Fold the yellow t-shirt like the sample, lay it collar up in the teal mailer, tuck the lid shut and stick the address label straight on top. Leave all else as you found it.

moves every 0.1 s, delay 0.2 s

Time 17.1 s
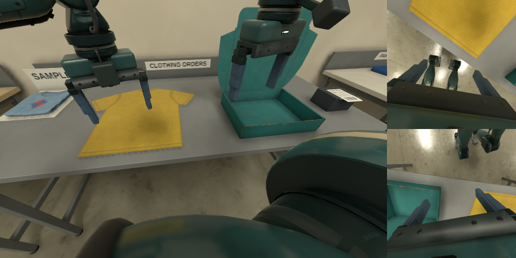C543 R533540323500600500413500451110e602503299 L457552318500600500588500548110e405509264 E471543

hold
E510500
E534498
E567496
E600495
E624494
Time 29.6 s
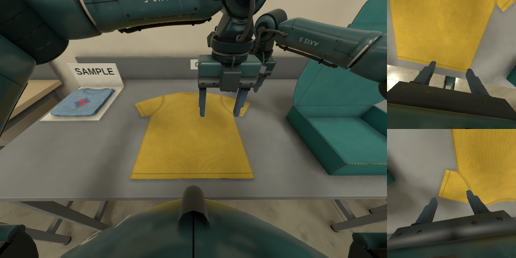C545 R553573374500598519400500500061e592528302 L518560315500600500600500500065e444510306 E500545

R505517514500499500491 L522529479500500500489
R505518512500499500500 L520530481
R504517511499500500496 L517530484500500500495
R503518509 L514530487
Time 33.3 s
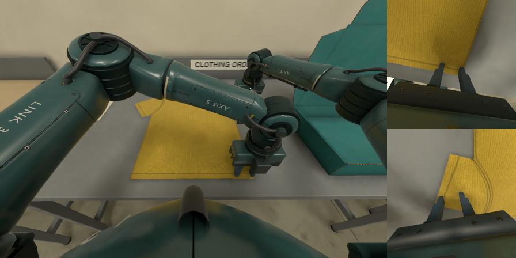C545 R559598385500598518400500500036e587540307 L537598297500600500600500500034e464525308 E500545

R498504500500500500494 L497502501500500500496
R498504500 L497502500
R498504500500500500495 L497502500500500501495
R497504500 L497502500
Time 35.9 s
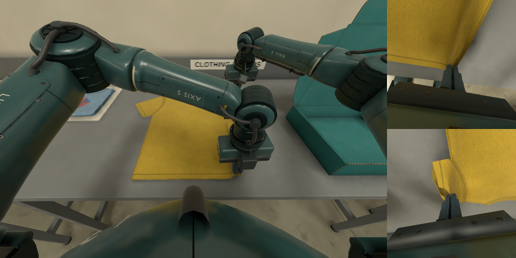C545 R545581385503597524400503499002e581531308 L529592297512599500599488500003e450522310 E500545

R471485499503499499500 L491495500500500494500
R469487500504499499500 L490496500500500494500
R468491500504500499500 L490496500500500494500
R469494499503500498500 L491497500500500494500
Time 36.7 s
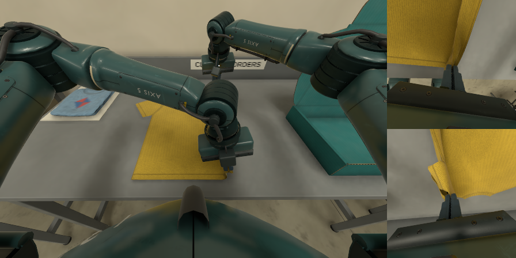C545 R524572385507595531400507499002e567526311 L523589297526597500597474500003e436523311 E500545

hold
hold
R501500500
hold
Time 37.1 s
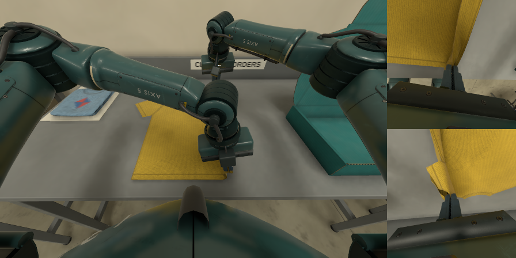C545 R524572385506595531400507499002e567526311 L523589297526597500597474500003e436523311 E500545

hold
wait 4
R486501500502500499500 L496500500500500497500
R472502500503500499500 L492500500500500494500e482500498
R465505499504500498500 L489500501500500493500e476503498
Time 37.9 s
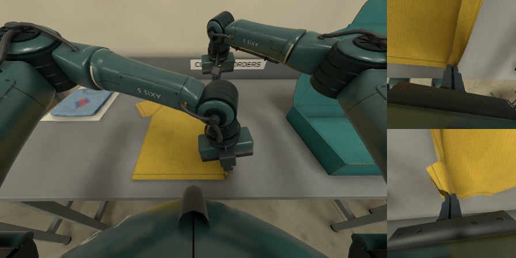C545 R524572385506595531400507499002e566526311 L523589297526597500597474500003e435523311 E500545

R468508499504499498500 L490501501500500494500e478505498
R471511500504499499500 L491503500499500494500
R472513500503500499500 L491504500500500494500
R474515500503500499500 L492504500500500494500
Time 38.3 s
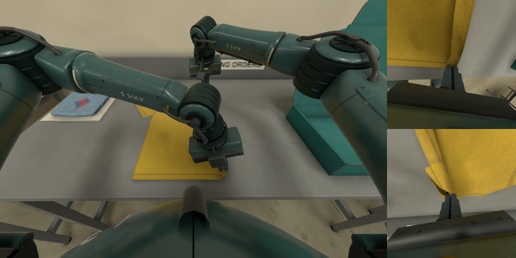C545 R510575385509593536400510499002e556527312 L519589297534594500594466500003e426525310 E500545

R478517500503499499500 L494505500500500495500
R482518500503499499500 L495505500500500495500
R484519500503500499500 L495505499500500495500
R485519499503500499500 L495506499500500495500
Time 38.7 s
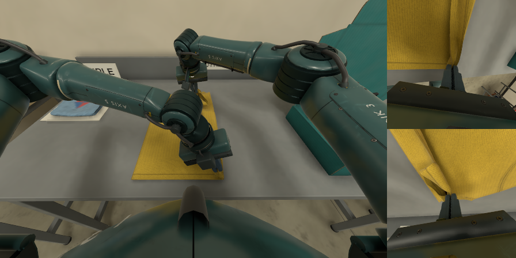C545 R500581385510591540401511499002e548531312 L516591297542591500591458500003e419528309 E500545

R488520500503500499500 L497506500500500495500
R491521500502499499500 L497506500500500496500
R493520500 L498506500500500497500
R496513499
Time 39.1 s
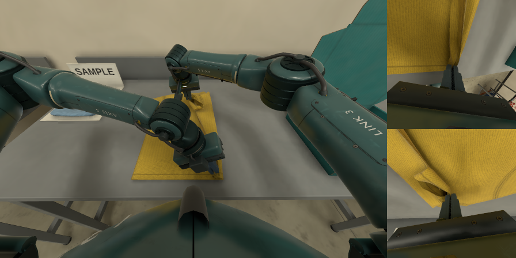C545 R495590385512589543401513500002e543535312 L514593297548588500588452500003e414532308 E500545

R499504500501500500500
hold
hold
R500500500
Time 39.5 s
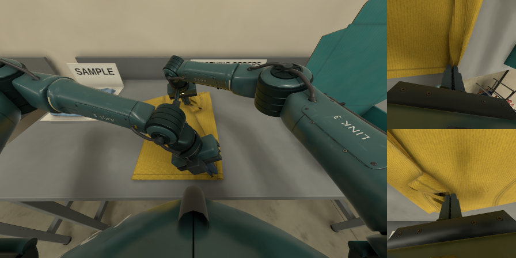C545 R493594385512589544401514499002e542537312 L514595297550587500587450500003e413533307 E500545

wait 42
R497501499500500500510 L497501500500500502510
R495502499500500502516 L495501500500500506515
R493502498 L493501500500500508500
R492502498500500503500 L492500501500500509500
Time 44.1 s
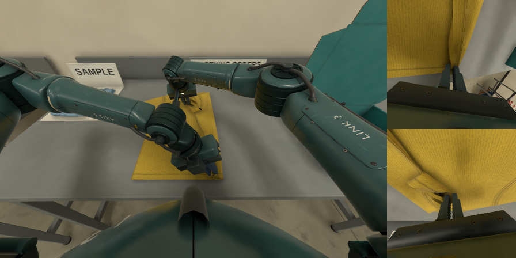C545 R492594385511589544401513500015e542537312 L513595297546589500589454500017e414532307 E500545

R488501497499500503500 L489501500500500511500
R486501496499500504500 L487501500500500512500
R485501495500500505500 L485501500500500511500
R485501495500500505500 L483500500500500510500
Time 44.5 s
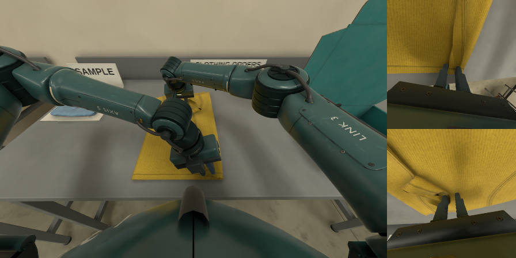C545 R488595384507590544400508500018e540538311 L509595297533594500594467500018e418528308 E500545

R484498495500500505500 L483498500500500510500e502487498
R483495495500500505506 L482496500500500510506e502486497
R486489494 L482491501500500510500
R491484494500500501509 L482486503500500509507
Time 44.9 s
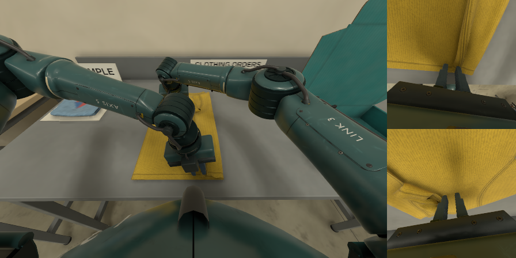C545 R481594382501590544400501500021e539538311 L501595297519598500598481500023e418523307 E500545

R501476492498500500500 L483477507500500508500
R510470489496500500506 L483471510500500508505
R520468487495500500500 L483469513500500508500
R525472487496500499500 L485472515500500507500
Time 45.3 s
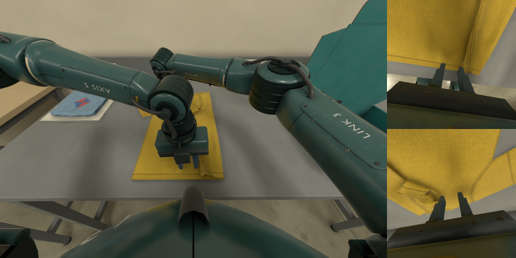C545 R481585378500591541400500500036e541533311 L494586300507600500600493500036e416517305 E500545

R518483492497500499500 L491483511
R507494497 L497493504499500502500
R500500499
hold
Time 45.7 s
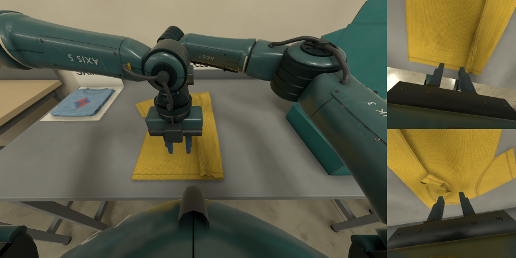C545 R487577374500593538400500499036e548528311 L490578304500600500600500500036e415513303 E500545

L500501500
hold
hold
L500501500
hold
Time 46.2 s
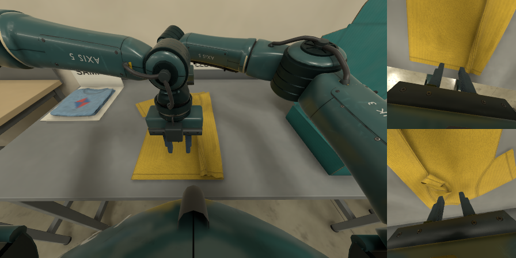C545 R487577374500593538400500500036e548528311 L490578304500600499600500500036e415513303 E500545

L500501500
hold
hold
R505502502500500500495 L494499504501500500500
R511503503499500500488 L487499509
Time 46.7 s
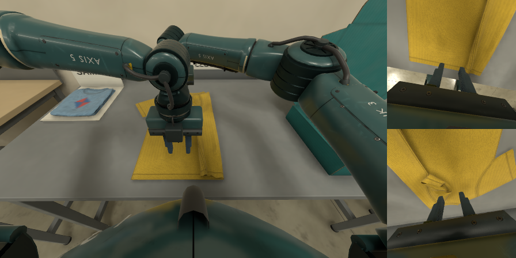C545 R487577374500593538400500500036e548528311 L490578304500600499600500500036e415513303 E500545

R516506505 L480499514501500500500e481500492
R517507506499500501494 L476499517
R519510507 L473497519501500500500
R519512508499500500496 L470498521501500500500
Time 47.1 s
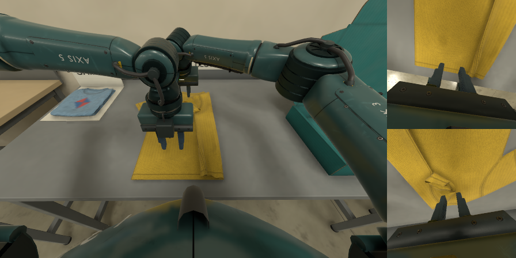C545 R493579376500593537400500500018e553529312 L482578309500600501600500500036e408514300 E500545

R518515508498500499500 L467498523502500500500
R517516508 L466498524
R514517507499500500500 L467497523
R512518507499500500500 L469497522501500501500
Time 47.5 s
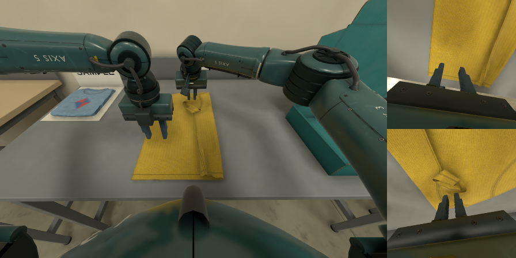C545 R501585379500594535400500500014e558532312 L469577319501600503600499500036e397518294 E500545

R508518507498500500500 L471498520502500501500e484502487
R506517506 L474499518
R504515504 L479498515501500500500
R504512504 L483499511
